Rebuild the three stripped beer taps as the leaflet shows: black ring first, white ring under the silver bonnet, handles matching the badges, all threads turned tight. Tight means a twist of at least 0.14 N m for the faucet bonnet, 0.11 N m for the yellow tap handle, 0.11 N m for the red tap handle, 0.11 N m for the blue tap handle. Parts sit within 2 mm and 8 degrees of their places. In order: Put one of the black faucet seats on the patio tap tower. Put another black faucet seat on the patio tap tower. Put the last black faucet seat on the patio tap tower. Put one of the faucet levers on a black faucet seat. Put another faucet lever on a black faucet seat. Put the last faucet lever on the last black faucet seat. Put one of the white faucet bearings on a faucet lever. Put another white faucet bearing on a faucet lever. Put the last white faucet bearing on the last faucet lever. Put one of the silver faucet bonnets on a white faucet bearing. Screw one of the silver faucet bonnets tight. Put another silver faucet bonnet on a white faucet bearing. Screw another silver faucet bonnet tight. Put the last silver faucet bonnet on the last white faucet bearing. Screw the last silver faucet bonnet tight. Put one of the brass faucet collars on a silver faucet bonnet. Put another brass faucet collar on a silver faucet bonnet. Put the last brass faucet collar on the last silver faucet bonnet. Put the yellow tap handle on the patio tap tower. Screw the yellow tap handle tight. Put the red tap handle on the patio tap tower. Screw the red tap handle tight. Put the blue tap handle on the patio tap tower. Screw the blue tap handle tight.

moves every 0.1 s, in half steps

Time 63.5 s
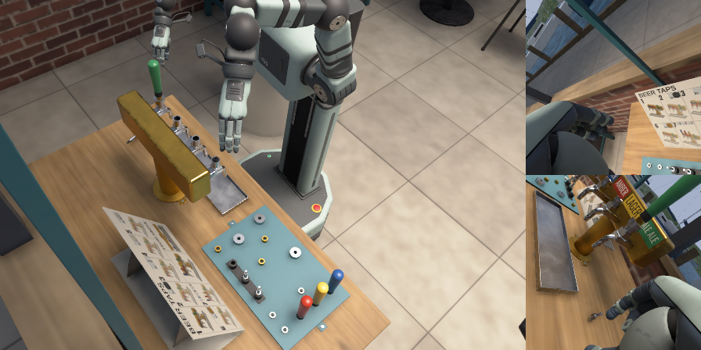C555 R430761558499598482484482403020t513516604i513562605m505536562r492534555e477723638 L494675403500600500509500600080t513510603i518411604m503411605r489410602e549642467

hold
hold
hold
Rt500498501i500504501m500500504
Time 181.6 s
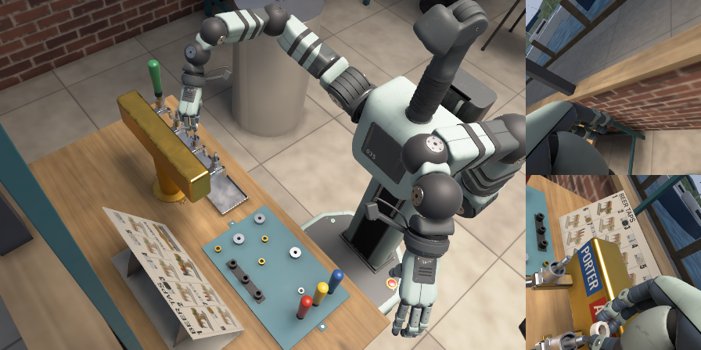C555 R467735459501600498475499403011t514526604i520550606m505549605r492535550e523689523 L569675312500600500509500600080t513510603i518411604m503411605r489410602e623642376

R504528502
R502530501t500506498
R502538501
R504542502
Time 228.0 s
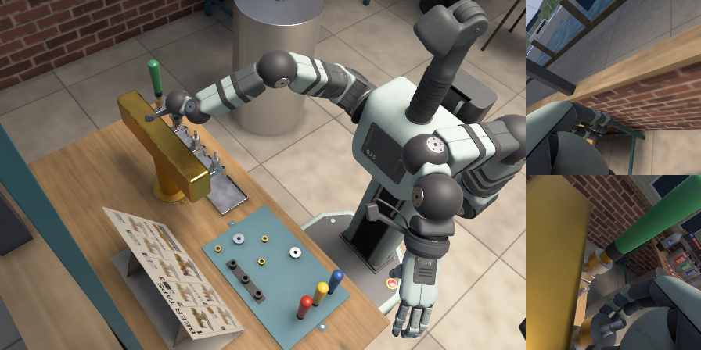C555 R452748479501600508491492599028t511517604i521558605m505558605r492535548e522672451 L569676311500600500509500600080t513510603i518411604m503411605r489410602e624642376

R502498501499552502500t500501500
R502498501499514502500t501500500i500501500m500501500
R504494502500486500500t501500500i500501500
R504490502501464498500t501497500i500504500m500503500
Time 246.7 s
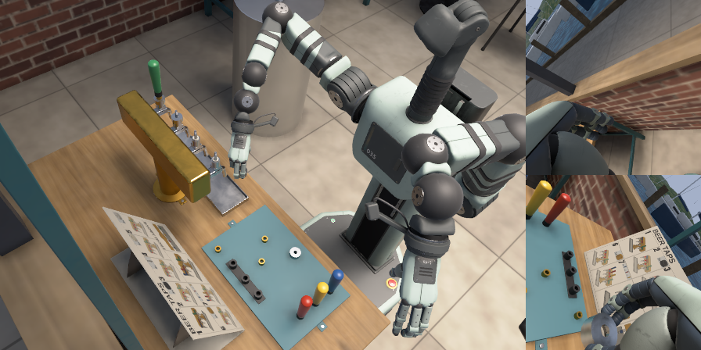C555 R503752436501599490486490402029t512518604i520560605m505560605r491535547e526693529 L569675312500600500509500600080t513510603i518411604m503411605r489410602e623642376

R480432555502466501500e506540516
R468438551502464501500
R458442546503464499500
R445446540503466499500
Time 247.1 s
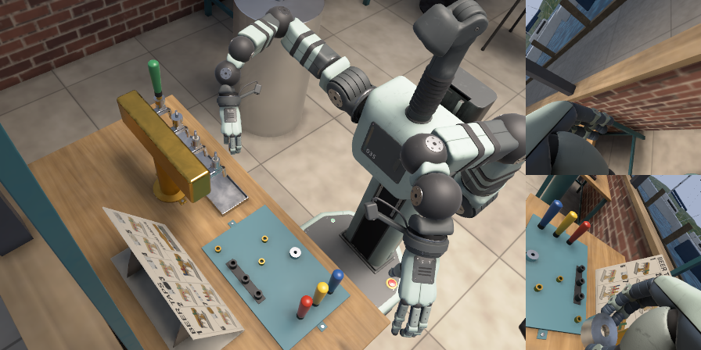C555 R496738447504599490513490401029t512518604i520560605m505560605r491535547e527694530 L569675312500600500509500600080t513510603i518411604m503411605r489410602e623642376

R434454535502464501500
R426460533502464501500
R419464530502464501500
R421474526500466500500
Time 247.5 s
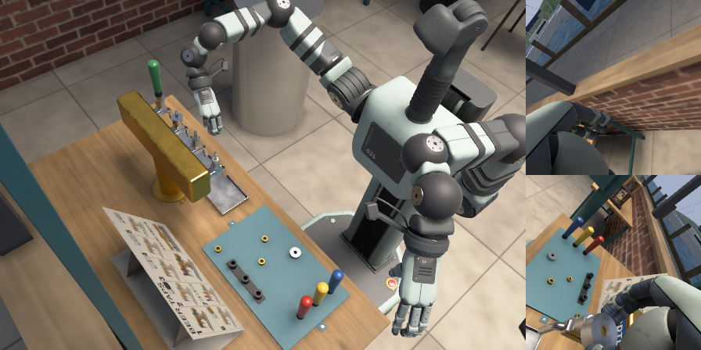C555 R479730455505600492539491408029t512518604i520560605m505560605r491535547e523676514 L569675312500600500509500600080t513510603i518411604m503411605r489410602e623642376

R427486522499468502500
R449502518499476502500
R478516509
R497516505500498500500
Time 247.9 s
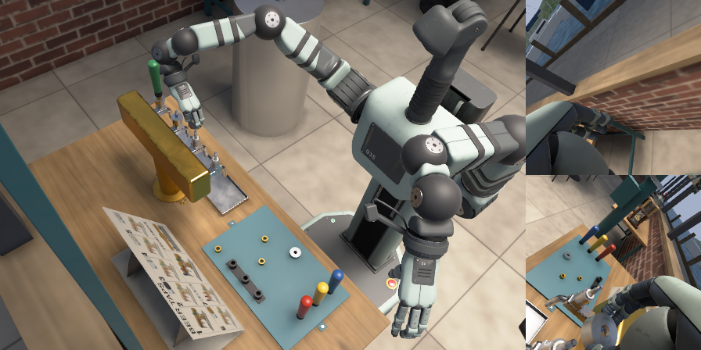C555 R467730459506600493554491416029t512518604i520560605m505560605r491535547e517673497 L569676311500600500509500600080t513510603i518411604m503411605r489410602e624642376

hold
hold
R504498497
hold
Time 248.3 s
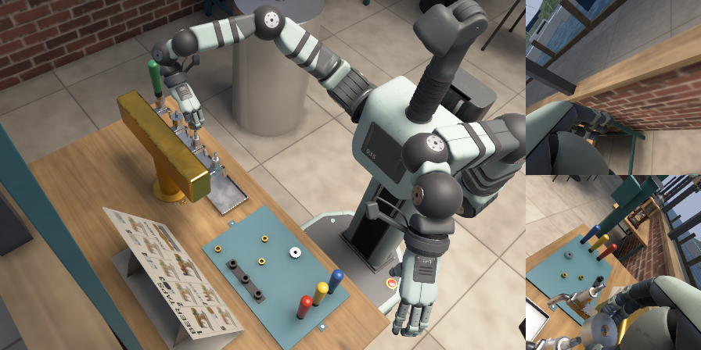C555 R468731459506600493554491416029t512518604i520560605m505560605r491535547e517674497 L569675312500600500509500600080t513510603i518411604m503411605r489410602e624642376

R503504499
R504512502t500509498i500496499r500501500
R504524502
R504534500
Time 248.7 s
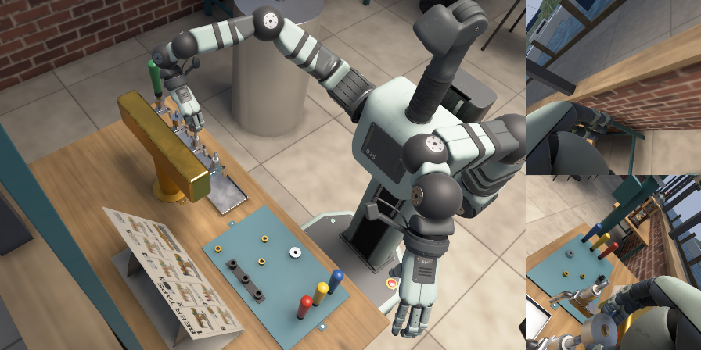C555 R467734459506600493554491416029t512518604i520560605m505560605r491536547e516675498 L569675312500600500509500600080t513510603i518411604m503411605r489410602e624642376

R505534498
R504528500t500507499i500497500m500497500
R503528499t500506499m500498500r500499501
R503532499
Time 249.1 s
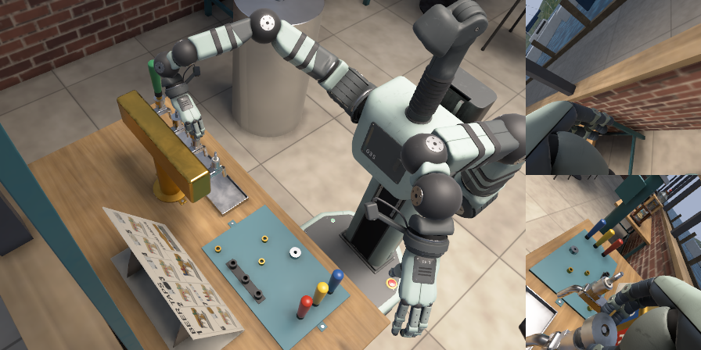C555 R467742459506600493554491416029t512519604i521560605m505560606r491536547e515678500 L569675312500600500509500600080t513510603i518411604m503411605r489410602e624642376

R504528500
R504520500m500497499r500500501
R503514499
Rt501507499i499496499m500496499
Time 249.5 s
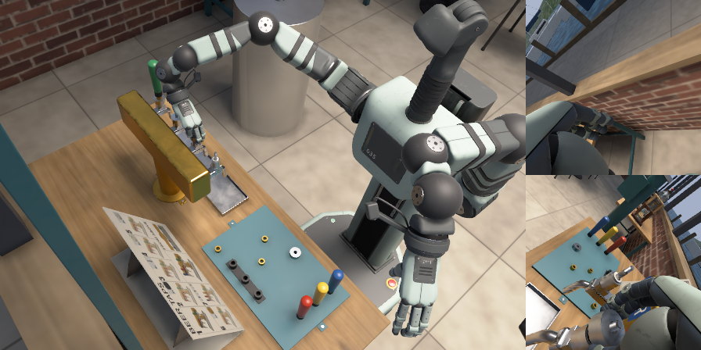C555 R468747459506600493554491416029t511519604i521560605m505560605r491536549e514681501 L569675312500600500509500600080t513510603i518411604m503411605r489410602e624642376

R502502501t502508498r500500499
hold
Rt501509498i499496499
Rt501508499m500497499r500501499
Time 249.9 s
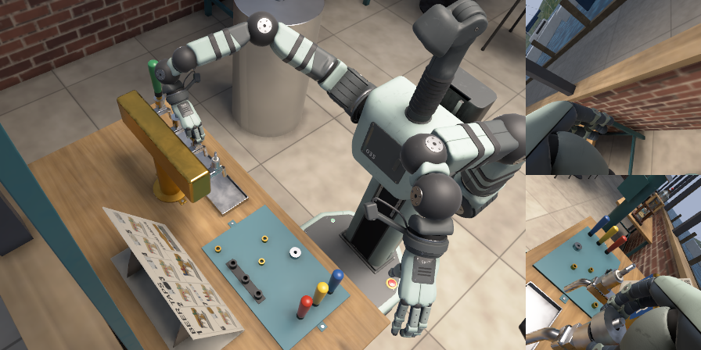C555 R467747459506600493554491416026t512520604i521559605m505559605r491536548e514681501 L569675312500600500509500600080t513510603i518411604m503411605r489410602e624642376

R505496498
R508496497
R505496498
hold
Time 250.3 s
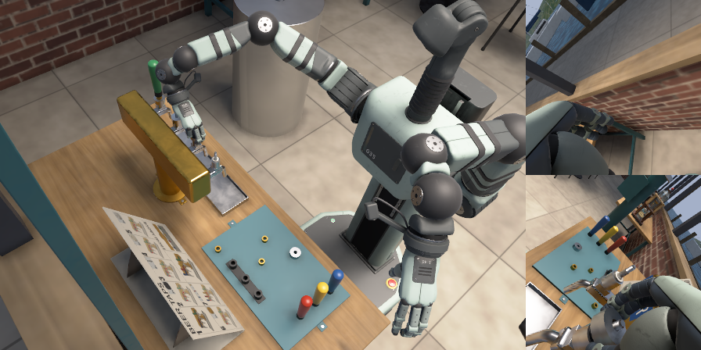C555 R468747459506600493554491416026t512520604i520559605m505559605r491537547e514681501 L569675312500600500509500600080t513510603i518411604m503411605r489410602e624642376

hold
R504496500502544501500t501510498i499495499m501496499
R504496500502588501500t501513497i499493499m500495499
R505496503499608502500t501514497m500495499e547582636
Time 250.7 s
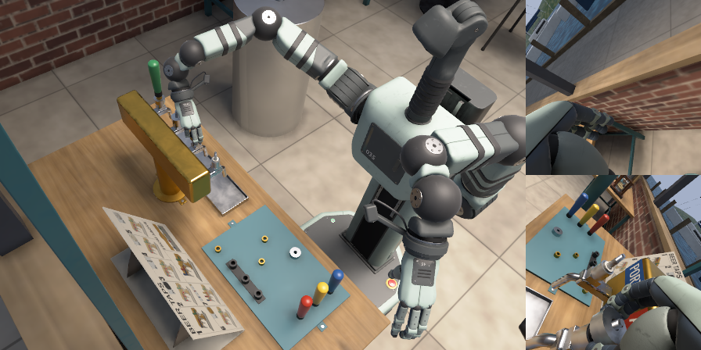C555 R468747459504600492524491403026t512520604i520558605m505558605r491537547e518685515 L569676311500600500509500600080t513510603i518411604m503411605r489410602e624642376

R504496502499612502500m500494499
R504496497500614500500t501514497i499493499e534598572
R501498494500614500500i499493499m500494499
R499500497502612501500m500494498
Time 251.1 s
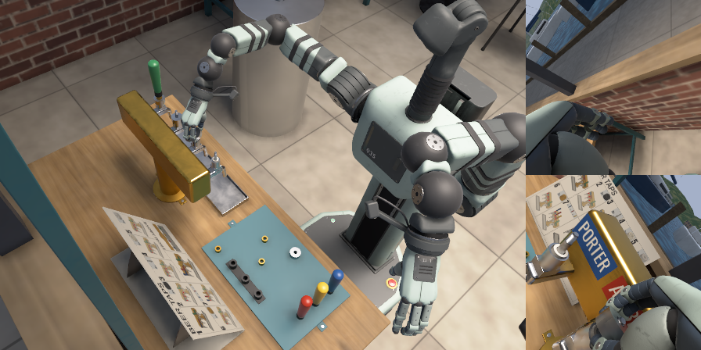C555 R468747459498600491443492418015t513527603i520555605m505555605r491537547e526705532 L569675312500600500509500600080t513510603i518411604m503411605r489410602e623642376

R501498498502606501500i499493498
R500498500502598501500t501510497
R500500500502592501500
R501500498500590500500
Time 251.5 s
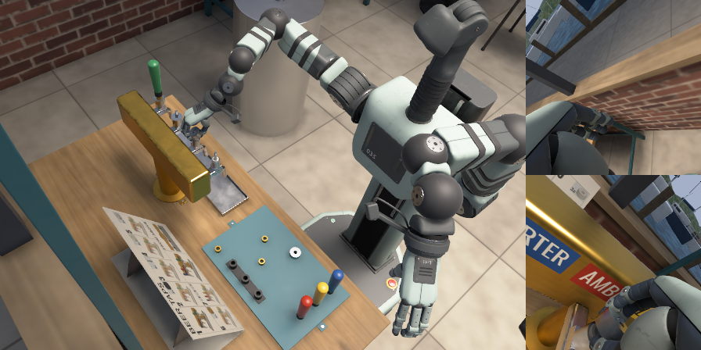C555 R468747459494600496402493479015t513526603i520554605m505554605r491537547e522692524 L569675312500600500509500600080t513510603i518411604m503411605r489410602e623642376

R501500498500590500500e472384371
R500502500503592499500e481392346
R502500501503598499500t500506499i499495499m500496499e496408329
R504500502500604500500e511432321
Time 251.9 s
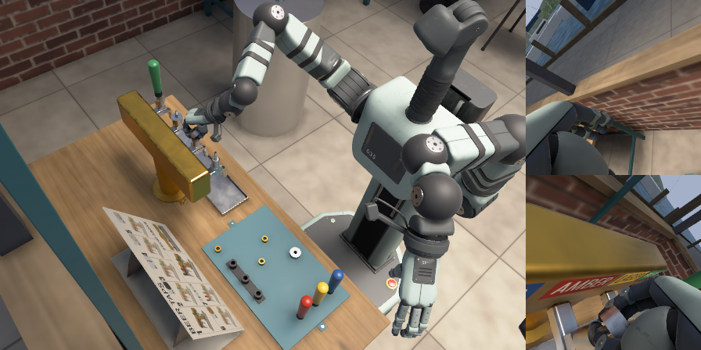C555 R468747459495600502412495547008t512530602i520552604m505551604r491537547e518669494 L569675311500600500509500600080t513510603i518411604m503411605r489410602e623642376

R504500502500606500500e520462325
R501500503502606501500t502507498i499494499m500497499e520496334
R500500500501584503500t501504499i500497499m500499499e516518372
R501500498499544502500t501501500i500501500m500501500e512516430
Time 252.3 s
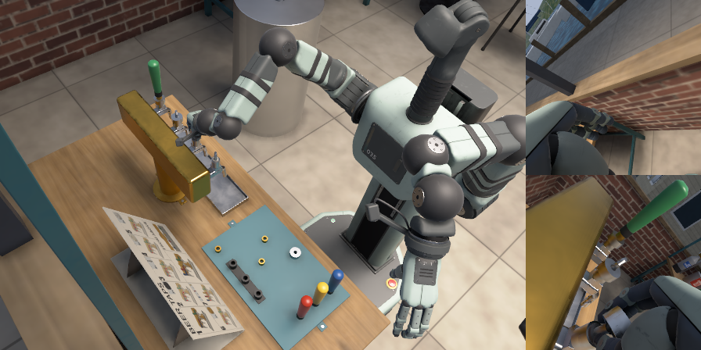C555 R468747459498600506467493594007t510530602i520550604m505549604r491537547e522666460 L569676311500600500509500600080t513510603i518411604m503411605r489410602e624642376

R502498501498508499500t501499500i500502500
R504496502500480500500i500502500m500501500e515480501
R503492504500456500500t501499500i500502500m500502500e529460514
R504488502500434500500t500499500e536450540
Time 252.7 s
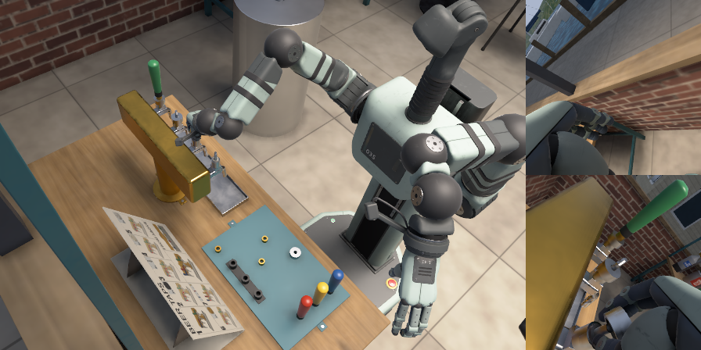C555 R468747459497600506457494590011t511528603i520553604m505551604r491537547e526662460 L569675312500600500509500600080t513510603i518411604m503411605r489410602e624642376

R504488502500414500500t500496500i500505500m500505500
R504494502498396499500t501489501i500509501m500512501r500499503
R504498502498390499500t501487502i500511501m500515501r500498505
R503498504498392499500t501489502m500510501r500498506
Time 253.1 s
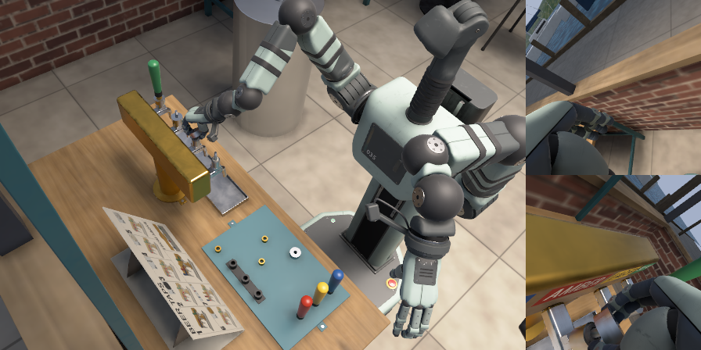C555 R468745459495600501407495537030t512520604i520561605m505562605r491535550e533652481 L569675311500600500509500600080t513510603i518411604m503411605r489410602e623642376

R500500500500394500500m500504500r500499505e524500620
R501500498499394502500t501497500e528498576
R501498498499394502500m500499500r500500502e518502551
R501496498499390502500e493512528
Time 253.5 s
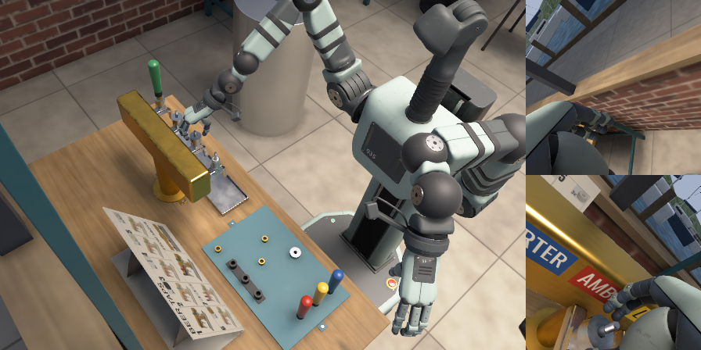C555 R468745459495600495409493460040t513513605i520565605m505566605r491534555e539652501 L569675312500600500509500600080t513510603i518411604m503411605r489410602e623642376

R498496499500386500500e467520491
R499496502500382500500e443534475
R502500501500382500500
R503504499500382500500
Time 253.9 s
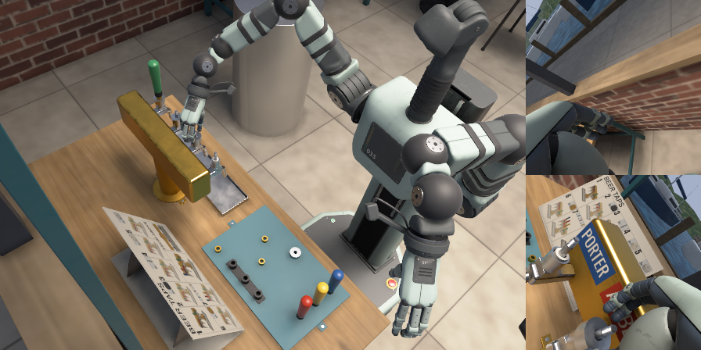C555 R468745459499600491472491404040t513513604i520565605m505566605r491534555e529660499 L569676311500600500509500600080t513510603i518411604m503411605r489410602e623642376

R503504499500384500500i500498500m500499500
R504506502500396500500i500495500m500495500
R504508502500414500500i500492500m500492500
R504506502500450500500i500493500m500490500
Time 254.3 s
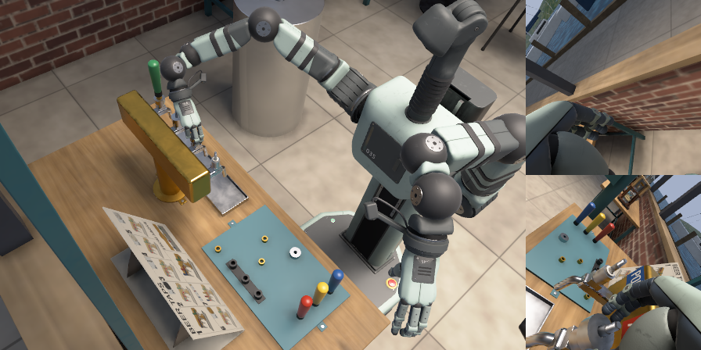C555 R468747459505600493548491413036t513513604i520561605m505561605r491534555e514679499 L569675312500600500509500600080t513510603i518411604m503411605r489410602e624642376

R505500503500484500500i500495500m500495500
Ri500500499
Rt500505499i500498499
Rt500510499i499495499m500497499r500500498
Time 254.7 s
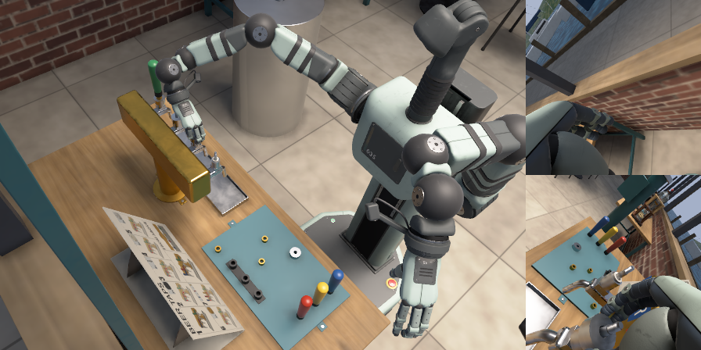C555 R468747460505600493555491417032t513514604i520559605m505558605r491534555e513681499 L569675312500600500509500600080t513510603i518411604m503411605r489410602e624642376

R503500499503510499500t501514498i499493499m500494498
R505500498503548499500m500493497r500500498
R505498498500586500500i499492498r500500498
R504498500500608500500t501513498m500493498r500500498
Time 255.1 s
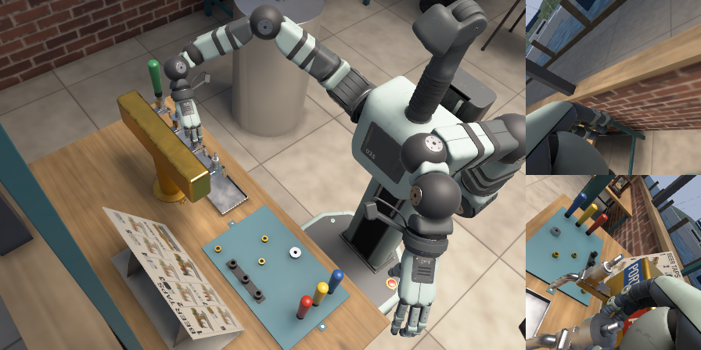C555 R468747459504600492524491403028t512516604i520557605m505556605r491534553e518672499 L569675312500600500509500600080t513510603i518411604m503411605r489410602e624642376

R504498502500616500500t501514497r500500498e570414494
R504498502502618501500t502514497r500500498
R505498503502616501500r500500498e562432450
R504500500502616501500
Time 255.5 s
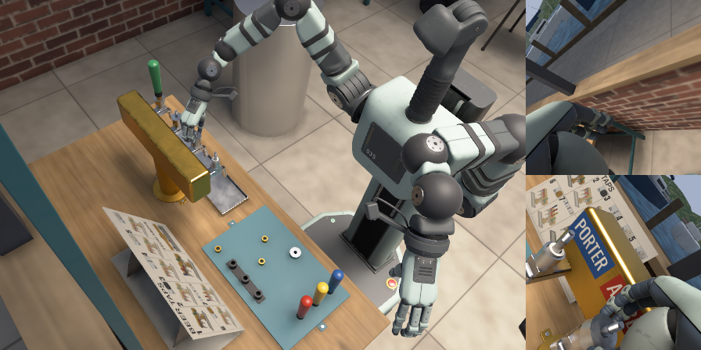C555 R468747459497600492441492419028t511517604i520557605m505557605r491534550e533654494 L569675312500600500509500600080t513510603i518411604m503411605r489410602e623642376

R504500500500616500500t504513497i499492498r500501498e547454398
R507498499500610500500
R505500498502604501500
R505500498502602501500t503512498m500492497r500501498
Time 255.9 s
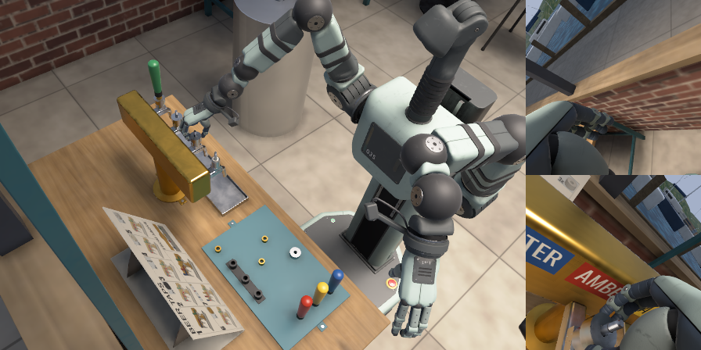C555 R467747459494600497401494489028t512517604i521557605m505557605r491535548e542647470 L569675312500600500509500600080t513510603i518411604m503411605r489410602e623642376

R505498498500604500500
R504500497500610500500
R504500497502614501500e487546418
R504498495502614501500
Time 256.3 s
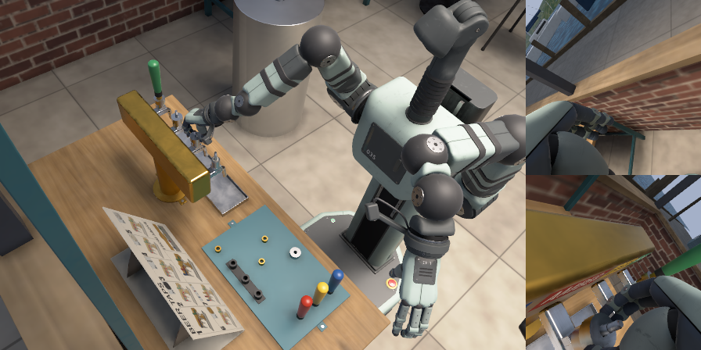C555 R468747459495600504424494564028t513517604i521557605m505557605r491536547e544654448 L569675311500600500509500600080t513510603i518411604m503411605r489410602e623642376

R504500497500610500500m500493498
R504500495500580500500t501506499i499496499m500497499
R504500495500540500500t501500500i500501500m500501500
R504498497500504500500t500499500
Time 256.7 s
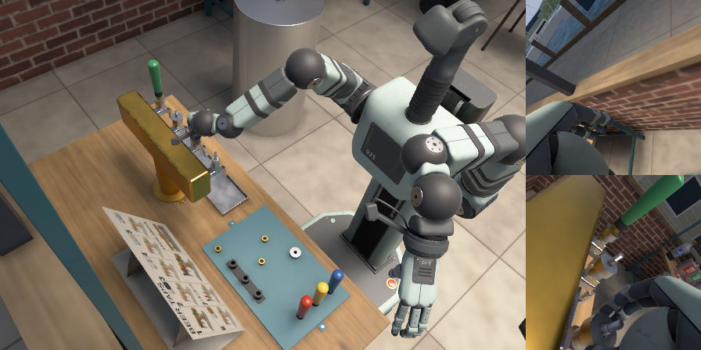C555 R468747459499600506471494596029t512516604i521558605m505558606r491536547e537663441 L569676312500600500509500600080t513510603i518411604m503411605r489410602e624642376

R504496497500478500500
R504492497500452500500t500499500i500501500m500500499
R503488499500428500500t500498500i500501500m500501500
R503488499500408500500t500495500i500505500m500504500r500500501
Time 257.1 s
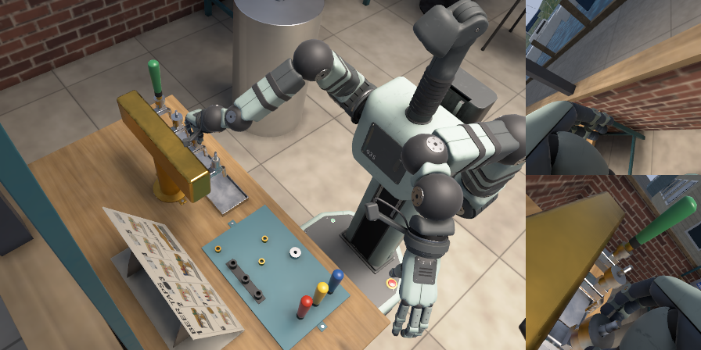C555 R468746459497600505441494581033t513515604i521560605m505560605r491536547e542657444 L569675311500600500509500600080t513510603i518411604m503411605r489410602e624642376

R502494501498394499500t500497500i499506500m500507500r500499504
R501498503498390499500t500499500i499504500
R501500503497394501500t500501500m500503500r500499504
R501500503499396502500r500499504
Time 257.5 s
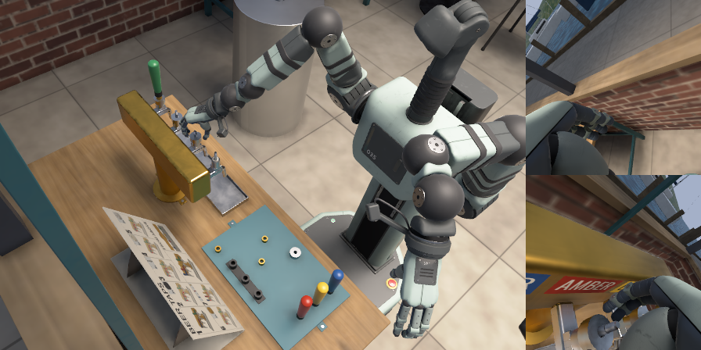C555 R468745458494600499401494514041t513512604i520565605m505566605r491535551e545647463 L569675311500600500509500600080t513510603i518411604m503411605r489410602e623642376

R501498503499398502500r500499504
R499498502500398500500r500499503
R499498502500392500500e455532589
R500498500500386500500r500500501e443544557
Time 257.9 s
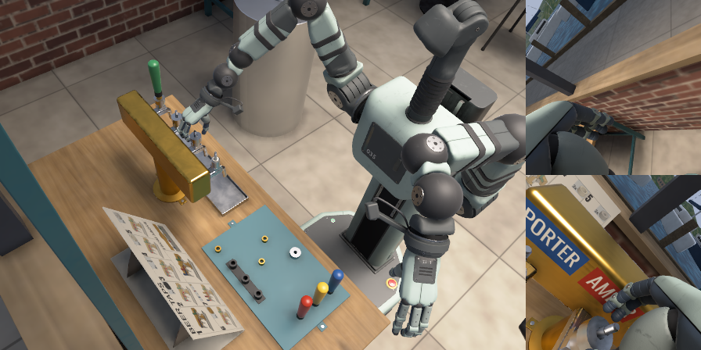C555 R468745459496600494421493440040t513513604i520565605m505566606r491534555e538650488 L569675312500600500509500600080t513510603i518411604m503411605r489410602e623642376

R501498498500382500500
R503500499499382502500
R503502499497384501500
R504504500500386500500t500502500i500498500m500497500
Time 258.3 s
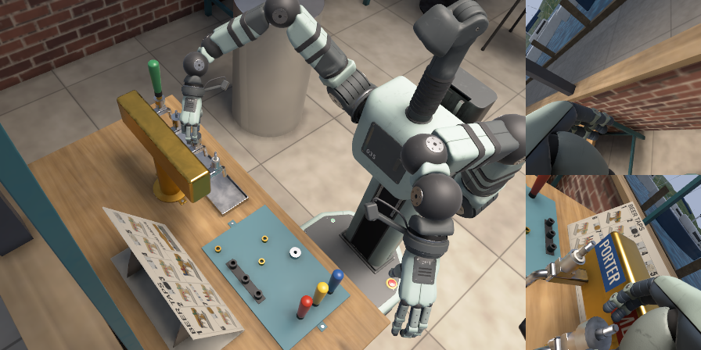C555 R468745459501600491497491400040t513513604i520565605m505566606r491534555e523664497 L569675312500600500509500600080t513510603i518411604m503411605r489410602e623642376

R504508500500396500500t500501500i500494500m500494500
R504508502500416500500i500491500m500491500
R503504504502454501500i500495500m500494500
Ri500495500m500494500
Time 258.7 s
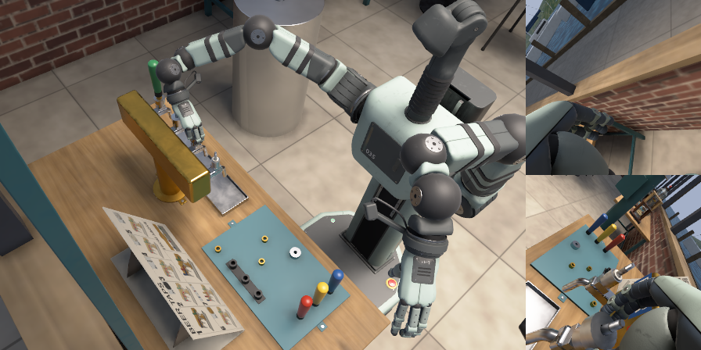C555 R467748460505600494554492416033t513513604i520559606m505559606r491534555e512682498 L568676312500600500509500600080t513510603i518411604m503411605r489410602e624642376

Rt500502500i500498499m500498499
Rt500507499i499496499m500497498r500500499
R504498502500508500500t501512498i499495498m500495497r500500497
R503498499501542498500t501514498i499493499m500493498
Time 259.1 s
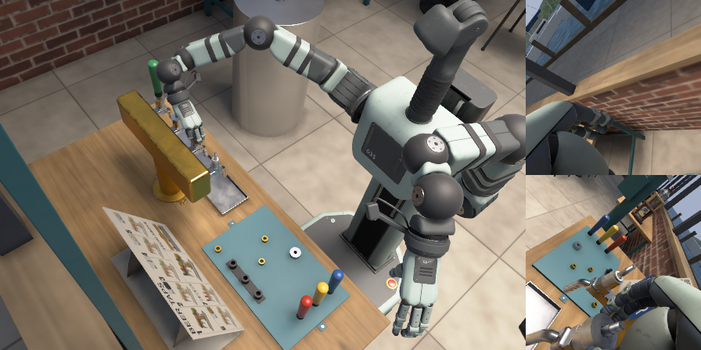C555 R468747460505600494553492415029t512516604i520558605m505558605r491534554e512682498 L569675312500600500509500600080t513510603i518411604m503411605r489410602e624642376

R504498497500576500500m500493498e543420494
R505496498499598502500i499492498m500492498r500500498
R506496501500608500500t501510499i499495499m500495499r500500498
R504498502500614500500t503511498r500500498
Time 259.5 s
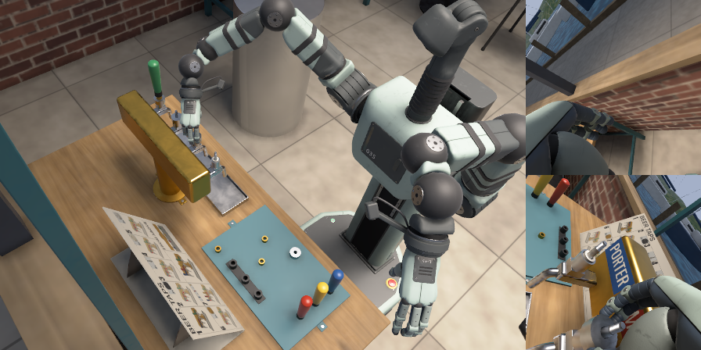C555 R468747459501600491487492401029t511515604i520556605m505557605r491534551e524663496 L569675312500600500509500600080t513510603i518411604m503411605r489410602e624642376

R502498501502616501500t504513498i499495499m500493498r500500498
R504498502502616501500t504514497i499493498m500492497r500501498
R504500500500616500500r500501498
R505500498500610500500r500501498
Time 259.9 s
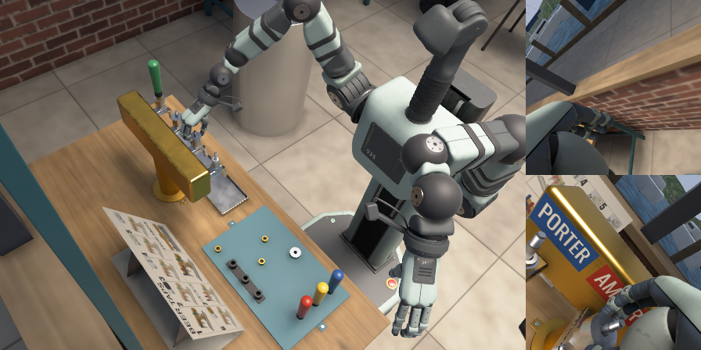C555 R467747459495600494416493447028t513517604i520558605m505558606r491535549e537650484 L569675312500600500509500600080t513510603i518411604m503411605r489410602e623642376

R506498496502604501500t501512498i499491498
R506500496500602500500
R504500495500604500500
R504500495500608500500
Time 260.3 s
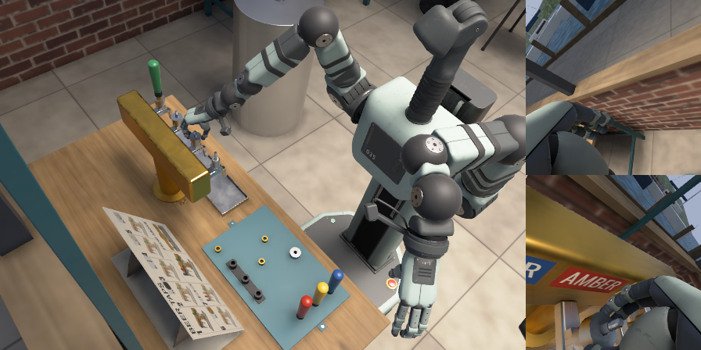C555 R468747459494600500403494522028t513517604i520558606m505557605r491535547e544649457 L569676311500600500509500600080t513510603i518411604m503411605r489410602e623642376

R504500495500612500500e492544412
R503500495500614500500
R502500496500610500500
R504500495500590500500t501508499i499495499m500496499r500501500
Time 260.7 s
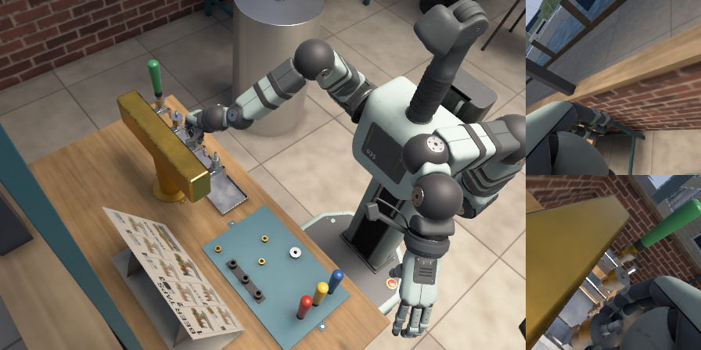C555 R468747460497600505452494587028t512516604i520557605m505557605r491535547e540659442 L569675312500600500509500600080t513510603i518411604m503411605r489410602e624642376

R504500495500550500500t501502500i500499500m500499500r500501500
R504498497500510500500t501500500i500501500m500501500r500499500
R504496497500482500500t501499500i500501500r500499500
R504494497500460500500i500501500
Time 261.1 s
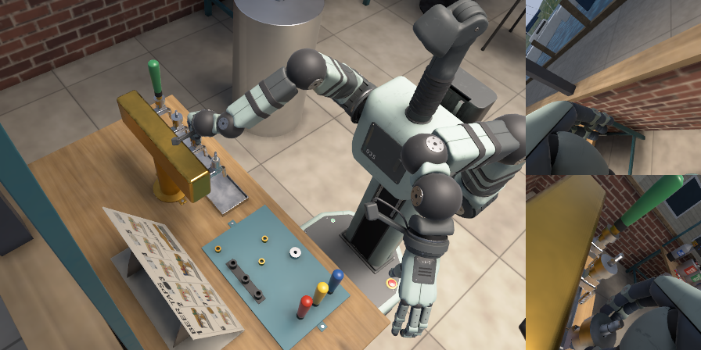C555 R468747459498600506467493594032t513515605i521559606m506559606r491535547e538662441 L569675312500600500509500600080t513510603i518411604m503411605r489410602e624642376

R503490499500434500500t500499500i500501500m500500499
R502488501501412498500t500496499i500503499m500503499
R502492501498398499500t500496500i499507499m500507499r500499503
R502498501498390499500t500498500i499506500r500499505
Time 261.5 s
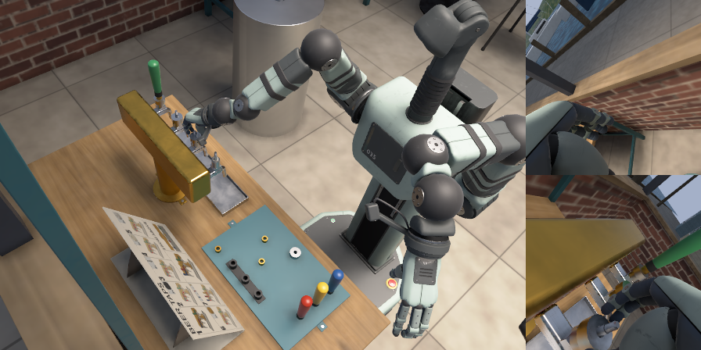C555 R468746459495600503418494557038t513512604i520563605m506562605r491535548e545652449 L569676311500600500509500600080t513510603i518411604m503411605r489410602e624642376

R501500503500392500500t500501500i500503500m500504500
R500498504499394502500r500500505
R501498503498396499500t500501500i500499500m500499500
R499498502500398500500
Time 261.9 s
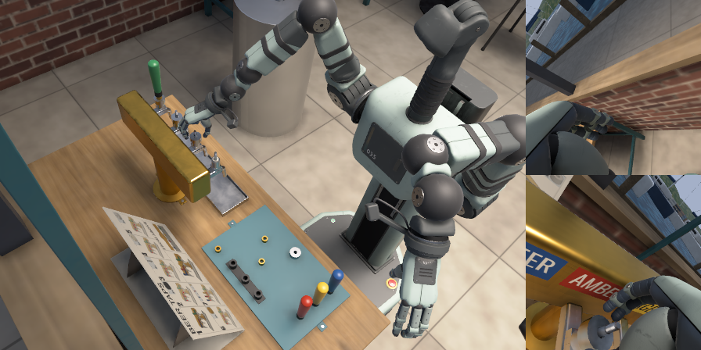C555 R468745458495600497402494480041t513513604i520566605m506566605r491534554e542646474 L569675311500600500509500600080t513510603i518411604m503411605r489410602e624642376

R499500502500394500500r500500501
R500500500500388500500e446542569
R500498500499384502500
R503498499499382502500
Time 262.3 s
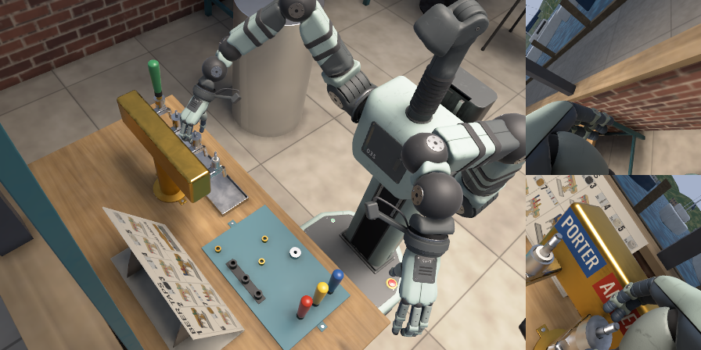C555 R468745459498600493449493415040t513513604i520566605m505565605r491534555e532655492 L569675312500600500509500600080t513510603i518411604m503411605r489410602e623642376

R503500499498384499500
R505504498498384499500t500501500i500499500m500499500
R504508500500394500500t500504500i500495500m500496500
R504508502502408501500t499500500i500492500m500492500
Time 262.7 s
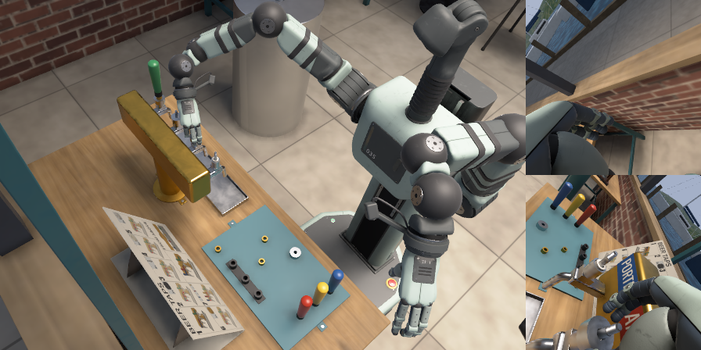C555 R468746459503600492522491403039t513513604i520565605m505565605r491534555e516674498 L569675312500600500509500600080t513510603i518411604m503411605r489410602e624642376

R504504502502442501500i500490500m500490500
R503500504500480500500t500499500i500494500m500495500
R505496503500496500500t500501500i500498500m499500500
R505498503t501506500i499497499m500499499
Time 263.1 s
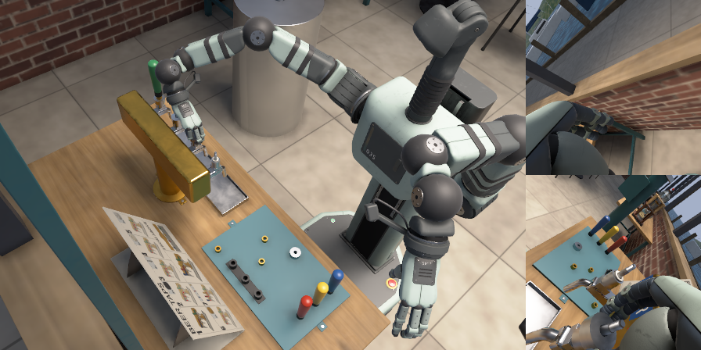C555 R468747460505600494555492417032t512513604i520559606m505558606r491534555e512683498 L569676311500600500509500600080t513510603i518411604m503411605r489410602e624642376

Rt501511498i499494498m500496498r500500498
R503500499500508500500t501514498i499493498m500494498
R504498497501538498500i499492498m500493498r500500497
R505496498501570498500t501513498i499490498m500492498e537426492
